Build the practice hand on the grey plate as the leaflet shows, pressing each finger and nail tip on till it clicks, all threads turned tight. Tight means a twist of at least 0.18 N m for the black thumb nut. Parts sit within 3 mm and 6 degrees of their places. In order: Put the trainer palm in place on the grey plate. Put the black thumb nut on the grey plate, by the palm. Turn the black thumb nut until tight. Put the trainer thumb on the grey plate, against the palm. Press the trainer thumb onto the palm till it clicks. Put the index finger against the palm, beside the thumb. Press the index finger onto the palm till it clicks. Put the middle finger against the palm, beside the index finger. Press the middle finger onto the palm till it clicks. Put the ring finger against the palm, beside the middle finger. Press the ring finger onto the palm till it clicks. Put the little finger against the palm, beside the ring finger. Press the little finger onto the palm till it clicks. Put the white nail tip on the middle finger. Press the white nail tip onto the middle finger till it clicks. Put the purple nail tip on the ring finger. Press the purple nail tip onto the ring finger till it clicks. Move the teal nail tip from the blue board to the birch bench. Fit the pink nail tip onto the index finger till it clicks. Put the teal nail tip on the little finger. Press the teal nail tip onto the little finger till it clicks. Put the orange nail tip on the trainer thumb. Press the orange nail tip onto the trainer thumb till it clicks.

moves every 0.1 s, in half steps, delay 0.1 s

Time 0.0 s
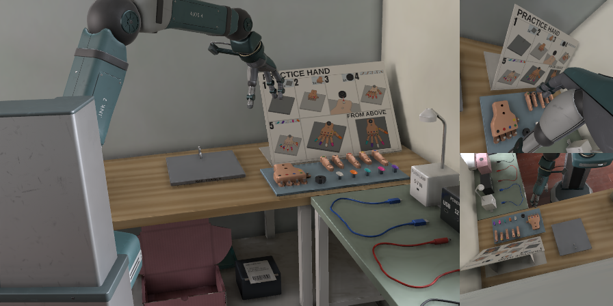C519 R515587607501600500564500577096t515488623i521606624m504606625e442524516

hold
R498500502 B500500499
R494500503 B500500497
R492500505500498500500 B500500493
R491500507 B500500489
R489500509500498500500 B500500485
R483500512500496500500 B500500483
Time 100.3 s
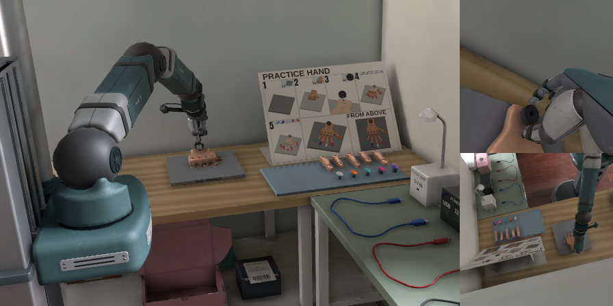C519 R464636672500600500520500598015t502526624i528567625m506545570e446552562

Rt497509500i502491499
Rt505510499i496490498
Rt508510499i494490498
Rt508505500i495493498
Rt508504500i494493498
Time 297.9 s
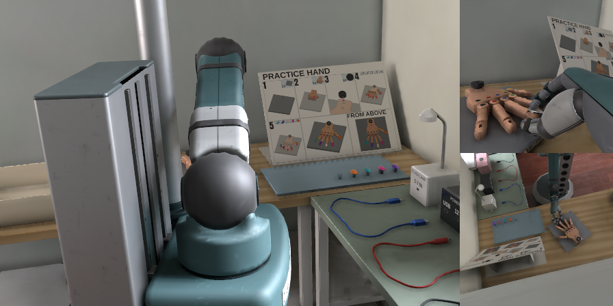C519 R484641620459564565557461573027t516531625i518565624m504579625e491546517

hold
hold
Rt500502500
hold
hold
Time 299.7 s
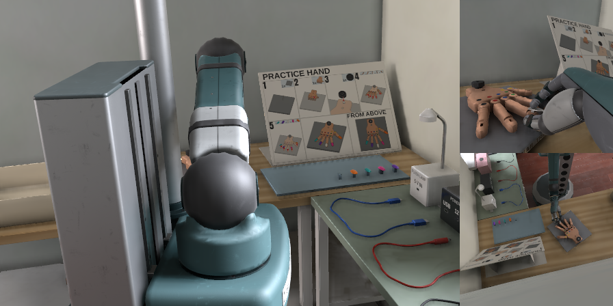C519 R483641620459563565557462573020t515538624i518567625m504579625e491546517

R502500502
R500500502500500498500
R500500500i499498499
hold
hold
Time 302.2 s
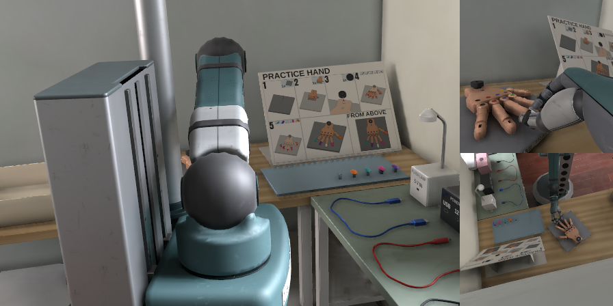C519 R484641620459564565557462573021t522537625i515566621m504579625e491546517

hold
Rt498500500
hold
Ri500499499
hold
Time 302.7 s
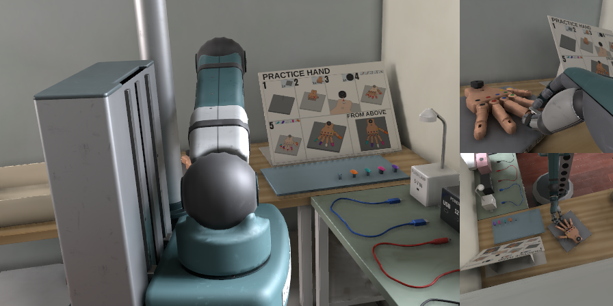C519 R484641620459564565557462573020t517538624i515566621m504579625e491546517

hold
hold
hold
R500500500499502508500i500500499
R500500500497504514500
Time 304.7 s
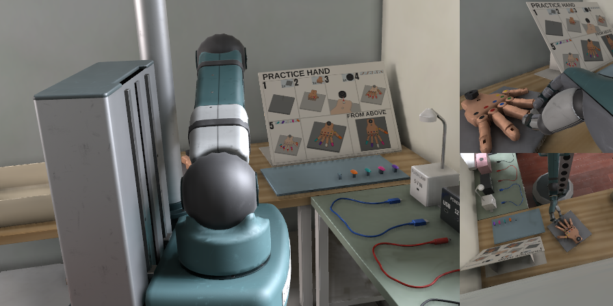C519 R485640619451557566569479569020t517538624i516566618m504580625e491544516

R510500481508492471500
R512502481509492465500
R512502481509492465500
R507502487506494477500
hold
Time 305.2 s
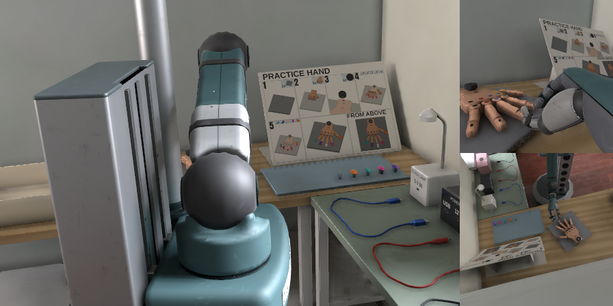C519 R488640615462564567556458571020t517538624i516566618m504580625e492544515

hold
R500500500500500500500
R500500500
hold
R500498500
R502488496
R509478493498502500500
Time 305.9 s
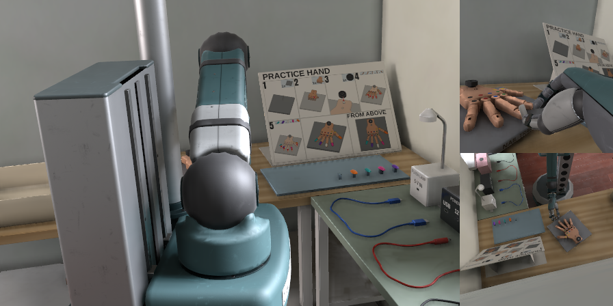C519 R488640615463564567555457571020t517538624i516566618m504580625e492543515

R531464491492504499500
R555458491484508499500
R574462494476512500500
R586474495470514501500
R592480496470514501500
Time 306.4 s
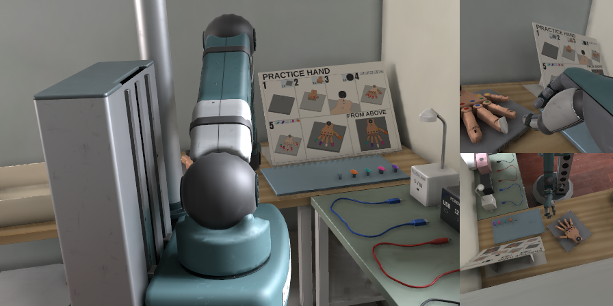C519 R500632613467572561560466572020t517538624i516566618m504580625e498532508

R596482498470514503500
R596482498470514505500
R598482497468514505500
R598482497468514505500
R594482496470514507500
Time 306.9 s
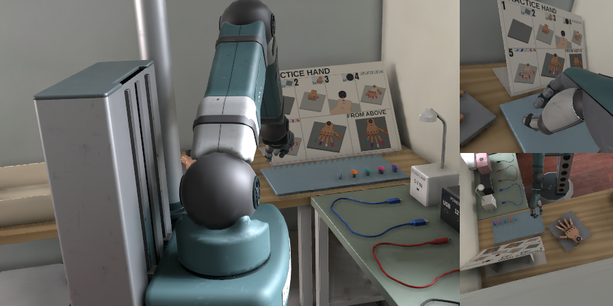C519 R524628612471585543570487571020t517538624i516566618m504580625e507528504

R576488495478510506500
R552492497484506503500
R528496498
R512498499498502500500
hold
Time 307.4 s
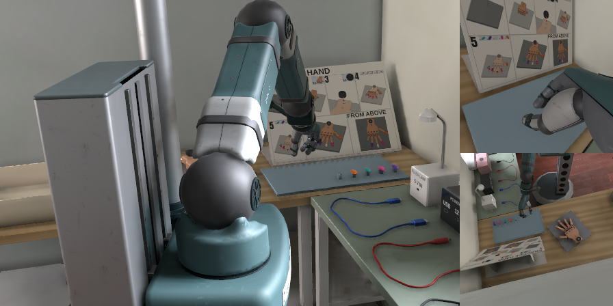C519 R537626611471590532574500567020t517538624i516566618m504580625e511529504

R502498500500500500500
hold
hold
hold
Rt499495501i499505503m500496499
Rt499480503i499518508m501480489
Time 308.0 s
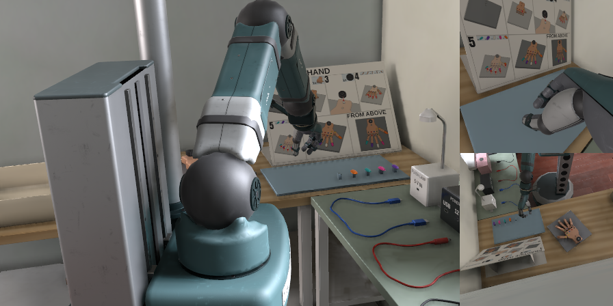C519 R538626611471590532575500567020t517538624i516566618m504580625e511529504

Rt499466502i498528507m501467469
Rt500464499i499533502m502469459
Rt499468496i500521499m501484466
Rt499480496
Ri501504499m501498493
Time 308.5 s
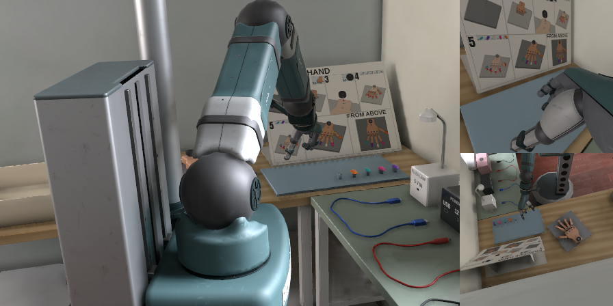C519 R538626611471590532575500567064t516494625i515603624m506544581e511529504

Rm501500495
Rm500500496
hold
Rm500500499
Rt500504501i500496501
Rt500510502i500489502
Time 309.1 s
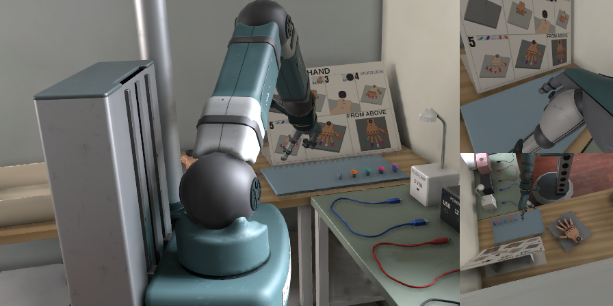C519 R538626611471590532575500567070t515489623i515605624m506543575e511529504

Rt500509501
Ri500492501
Rt500504500i500495500
Rt500504500i500495500
Rt500505500i500496500
Rt500505500i500495500
Rt500505500i500495500
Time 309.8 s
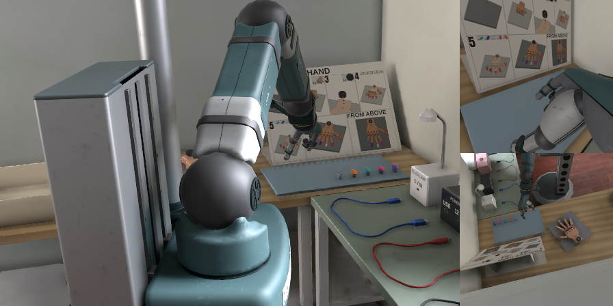C519 R538626611471590532575500567050t515502624i516590626m506543575e511529504

Rt500505500i500495500
Rt500504500i500495500
Rt500504500i500495500
Rt500504500i500495500
Rt500504500i500495500
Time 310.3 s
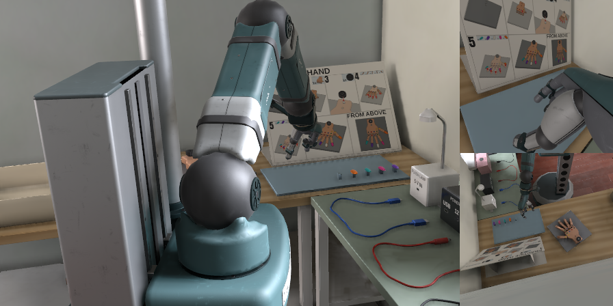C519 R538626611471590532575500567039t515508624i516582626m506543575e511529504

Rt500504500i500495500
Rt500504500i500495500
Rt500504500i499495500
Rt500504500i499495500
Rt500504500i500495500
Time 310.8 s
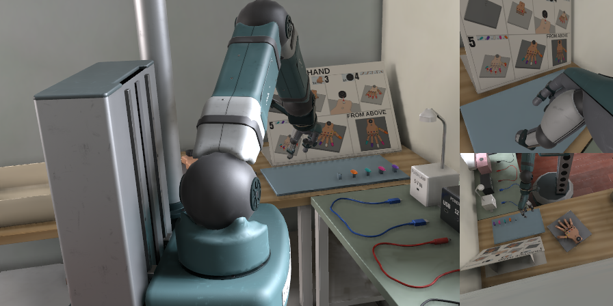C519 R538626611471590532575500567030t515514624i515574626m506543575e511529504

Rt500504500i500494500
Rt500505500i500494500
Rt500505500i500494500
Rt500505500i500494500
Rt500505500i500494500
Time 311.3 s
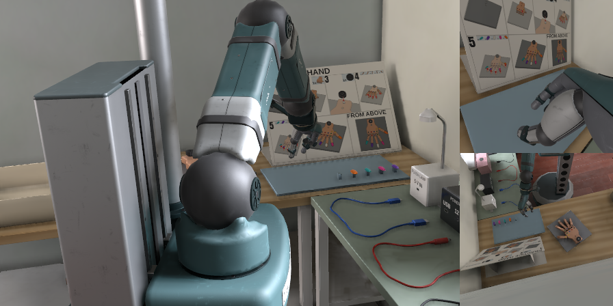C519 R538626611471590532575500567019t515521624i515566626m506543575e511529504

Rt500505500i501494500
Rt500505500i501494500
Rt500505500i501494500
Rt500505500i501494500
Rt500505500i501494500
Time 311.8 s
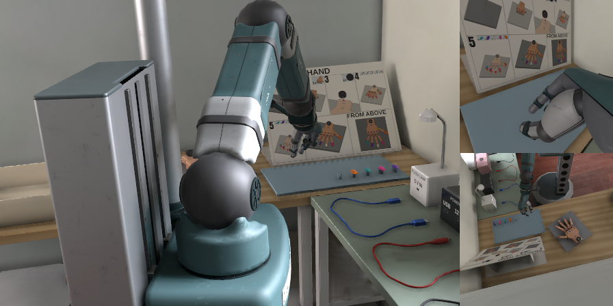C519 R538626611471590532575500567007t515528625i516557626m506543575e511529504

Rt500505500i501495499
Rt500505500i500496499
Rt500506500
Rt500506500
Rt500506500
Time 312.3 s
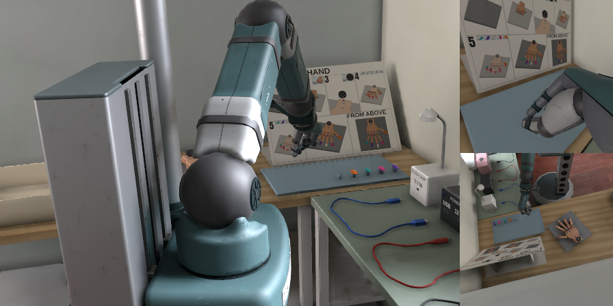C519 R538626611471590532575500567000t516536625i517551625m506543575e511529504

Rt500506500
Rt500502499
Rt500506498i501494498m500500498
Rt500505498i501495498m500500497
Rm500500497 B494500500
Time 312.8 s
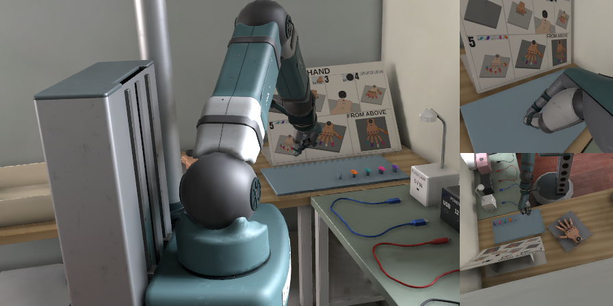C519 R538626611471590532575500567000t515539624i517551625m506543573e511529504

Rm500500497 B481500499
Rm500500497 B464500497
B452500496
R498500498m500500498 B446500496
B449500496
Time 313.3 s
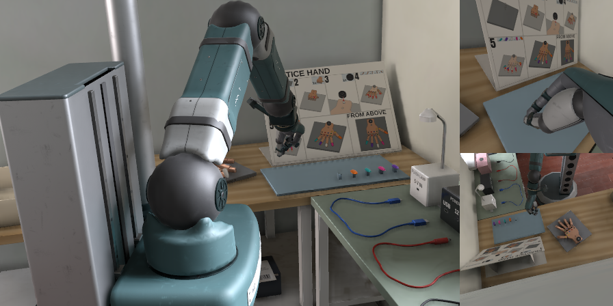C519 R521626612471590532575500566000t515540624i517551625m506543569e494529505

Rt500504499i501496499 B458500496
B473500497
R504500500 B486500499
B486500501
B473500503
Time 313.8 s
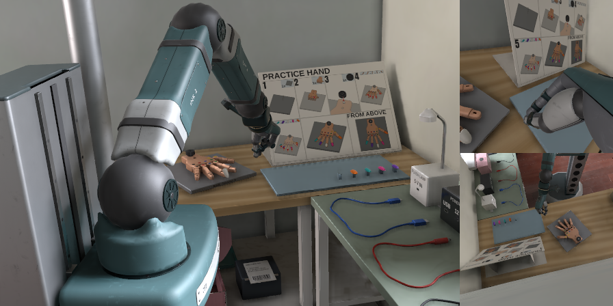C519 R509626613471590533576500565000t515540625i517551625m506543568e480529507

Rt500503499 B457500504
B447500506
B446500506
Rt500503498i500497499 B453500505
B467500503
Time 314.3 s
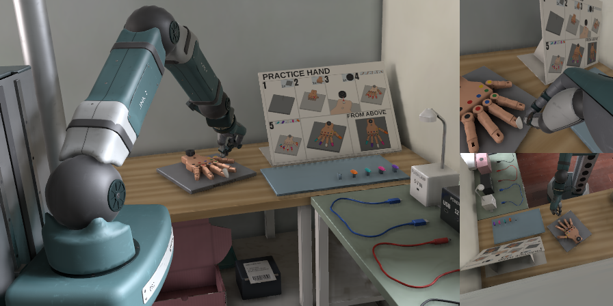C519 R482626617471590532575500567000t515539624i517551625m506543568e455529510

B484500502
hold
hold
hold
hold
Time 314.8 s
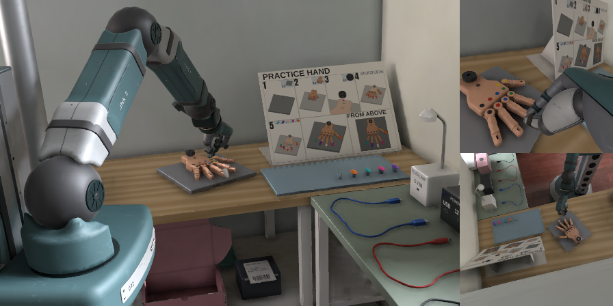C519 R477626618471590532574500567000t515539624i517551625m506543568e451529511

R518502494500502500500
R537506489500504498500
R557512483500508498500
R565520482500510498500
R555532491500508500500
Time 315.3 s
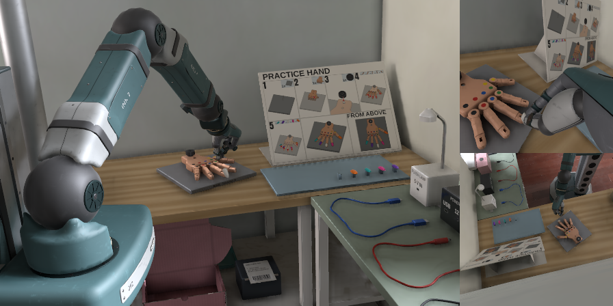C519 R487628615473590533577500563000t515539624i517551625m506543568e455531510

R534538501500506500500
R514532505
R502518504
R498506502500500500500
hold
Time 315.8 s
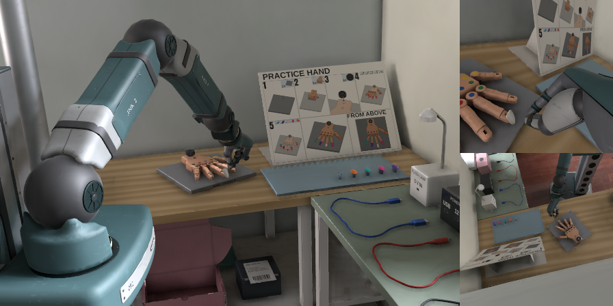C519 R491635616474590534579500561000t515539624i517551625m506543568e458536513

R500500500
hold
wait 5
R494504505513514511500
R491510507524524520500
R487514509519520516500
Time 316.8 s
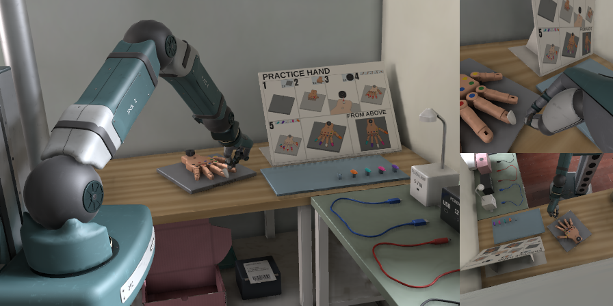C519 R491635617472587540582501557000t515539624i517551625m506543568e457536513

R489512511
R491510513502500502500
R493508511
R495504506
R496502504
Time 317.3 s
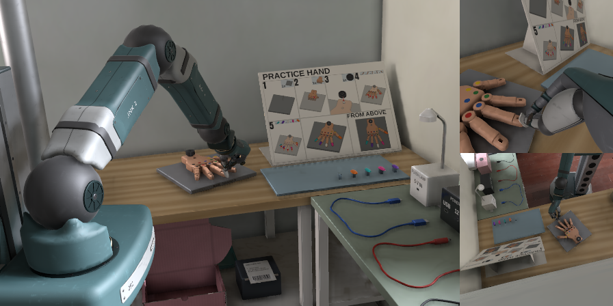C519 R488638620469583547585502552000t515539624i517551625m506543568e457539515

hold
hold
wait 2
R498502502
R498502502500500502500
R496502502
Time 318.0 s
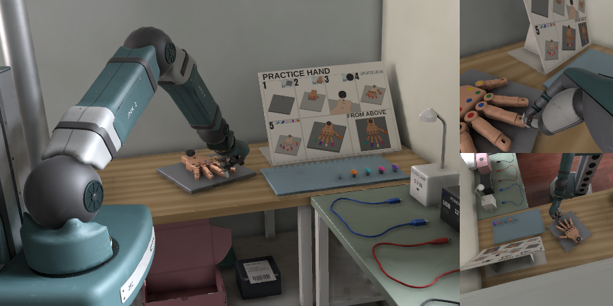C519 R488638621469582547585502552000t515539624i517551625m506543568e457539515

R496500502
hold
R498500502t501510497i502491496
R498500504502500500500t502516494i503484493m500501499
Rt502518493i503483492m500500497
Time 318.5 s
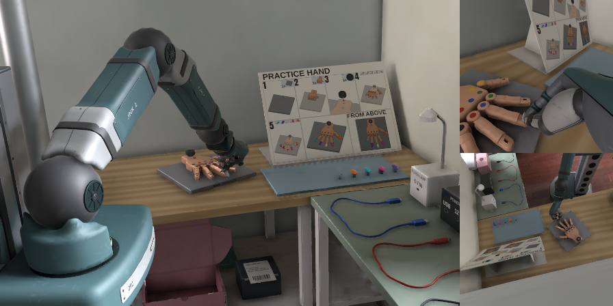C519 R487639621469582548585502552000t515540623i517550625m506544568e457540516

R498498502m500500497
R498498502m500500497
Rt502518494i503483493m500501498
Rm500501498
hold
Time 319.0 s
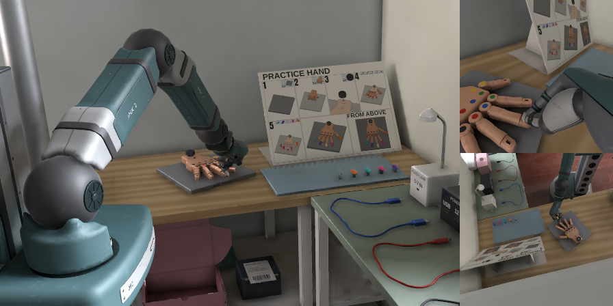C519 R487638622469582548585502552000t514541624i517550625m506545564e456540516

Ri503482492
Ri503483493
Rt503517494
R500500498t503516494i503485493
R502500496t502508498i501495498m500500502
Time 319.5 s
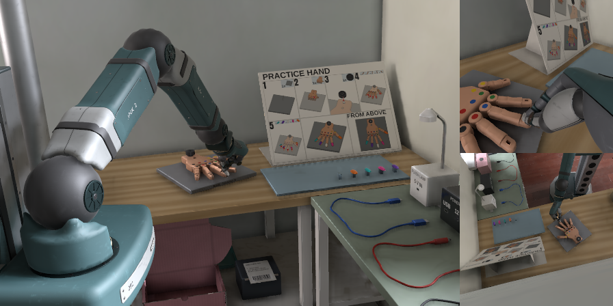C519 R487638622469582548585502552000t514540624i517549625m506545563e456540516

Rt503512496i502491496m500499503
R502498498t503520492i503482492m500500502
R502496496m500500499
R504496496
R504496496
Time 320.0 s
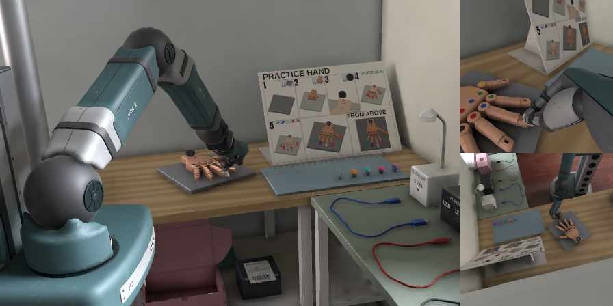C519 R487638621469582548585502552000t514542624i518550625m506545564e457539515

R502496496m500501499
R502496498
R502496498m500500499
hold
R500498498500500500500
hold
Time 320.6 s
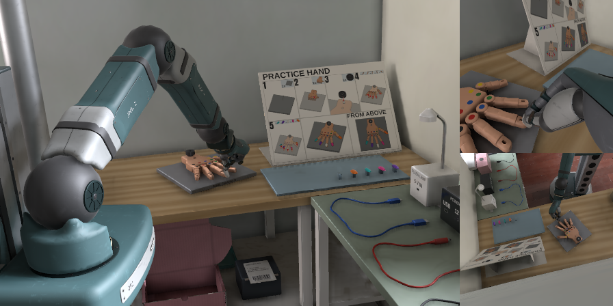C519 R488637620469582548585502552000t513542624i518550625m506545563e457538515

Rt503510496i501490496m500501498
Rt502502499i500498499
Rt501502499m500500501
Ri500498499m500499503
R500500500t501501499i500499500m500499505
Rt500497499i499503500m500498507
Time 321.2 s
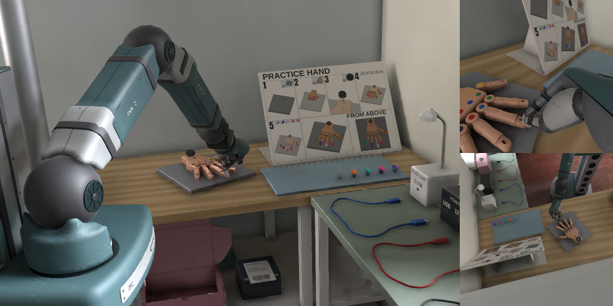C519 R488637620469582548585502552000t514541624i518552626m506545564e457538515

Rt500495500i499506500m500499508
Ri499505500m500499507
Ri499506500m500500505
Ri499505500
Rt501500501i499504500
Ri499504500
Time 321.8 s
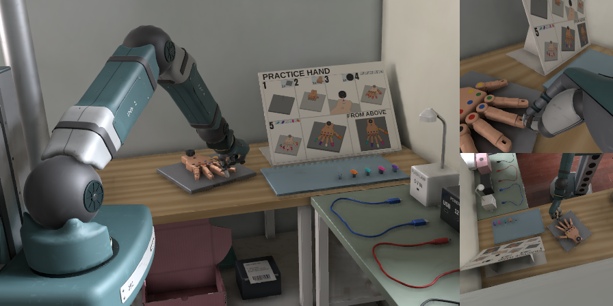C519 R488637620469582548585502552000t515537624i517552626m506543574e457538515

Rt501501500i499504500
Ri499504500
Rt500501500i499504500
Rt500501500i499504500
Ri499504500
Ri499504500
Ri499504500
Ri499504500
Ri499504500
Ri499504500
Ri499505500
Ri499505500
Ri499505500
Ri499504500
Ri499504500
Ri499504500
Ri499505500
Ri499505500
Ri499505500
Ri499504500
Ri499504500
Ri499504500
Ri499504500
Ri499505500
Ri499505500
Ri499505500
Ri499504500
Ri499504500
Ri499504500
Ri499505500
Ri499505500
Ri499505500
Ri499504500
Ri499504500
Ri499504500
Ri499504500
Ri499505500
Ri499505500
Ri499505500
Ri499504500
Ri499504500
Ri499504500
Ri499505500
Ri499505500
Ri499505500
Ri499504500
Ri499504500
Ri499504500
Ri499504500
Ri499505500
Ri499505500
Ri499505500
Ri499504500
Ri499504500
Ri499504500
Ri499505500
Ri499505500
Ri499505500
R500498502i499504500
R498496504i499504500
R497496506i499504500
R497498506i499504500
R496502504i499505500
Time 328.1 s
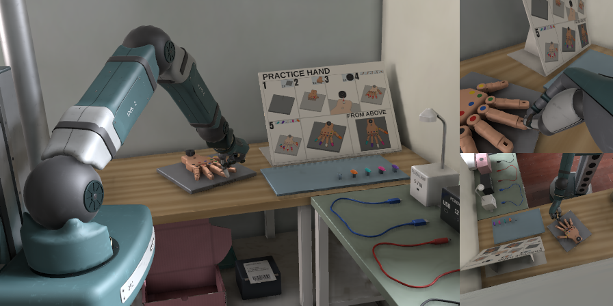C519 R487636621469582548585502552000t515537624i517551626m506543574e456539515

R498504502i499505500
R498504500500500500500i499505500
R500502500i499504500
Ri499504500
R500500500i499504500
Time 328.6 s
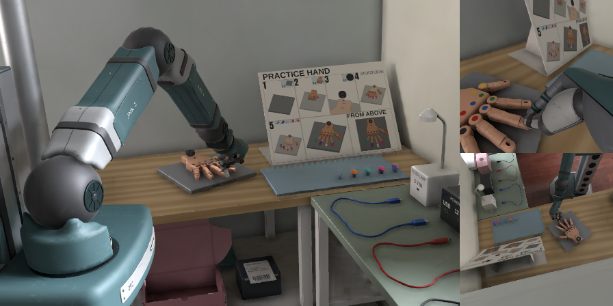C519 R487637622469582548585502552000t515537624i517552626m506543574e456539516

R500502500i499505500
Ri499505500
Ri499505500
Ri499505500
Ri499504500
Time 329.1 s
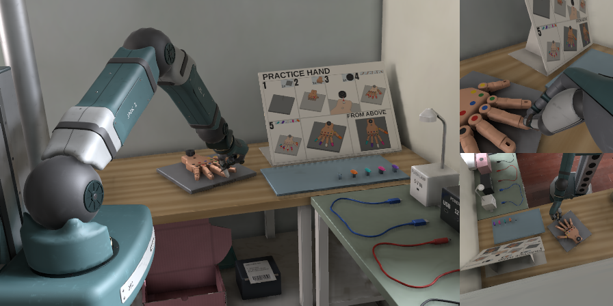C519 R487638622469582548585502552000t515537624i517552626m506543574e456540516

Ri499504500
Ri499504500
Ri499504500
Ri499504500
Ri499504500
Ri499505500
Ri499505500
Ri499505500
Ri499504500
Ri499504500
Ri499504500
Ri499504500
Ri499504500
Ri499505500
Ri499505500
Rt500501500i499505500
Ri499504500
Ri499504500
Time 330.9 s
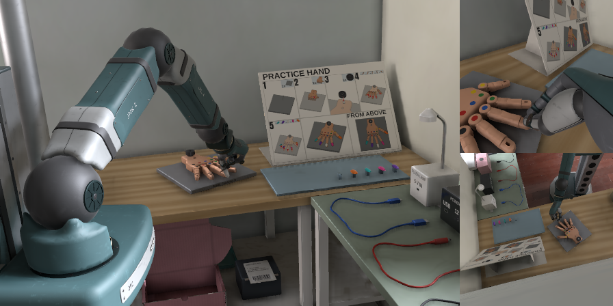C519 R487638622469582548585502552000t515538624i517552626m506543574e456540516

Ri499504500
Ri499504500
Ri499504500
Ri499504500
Ri499504500
Ri499504500
Ri500504500
Ri500504500
Ri500504500
Ri499504500
Ri499504500
Ri499504500
Ri500504500
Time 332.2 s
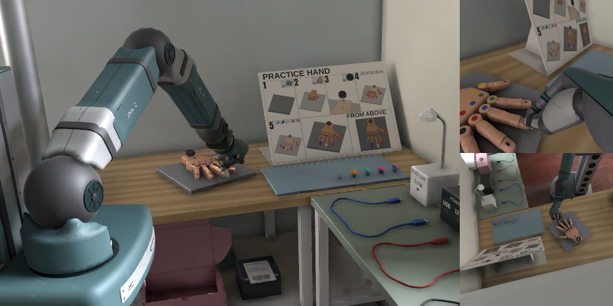C519 R487638622469582548585502552000t515538624i517552626m506543574e456540516

Ri500504500
Ri500504500
Ri499504500
Ri499504500
Ri499504500
Ri500505500
Ri500505500
Ri499504500
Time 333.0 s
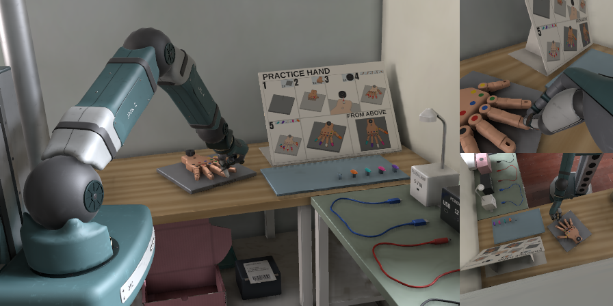C519 R487638622469582548585502552000t515538624i517552626m506543574e456540516

Ri499504500
Rt499500500i499504500
Ri499504500
Ri499504500
Ri500504500
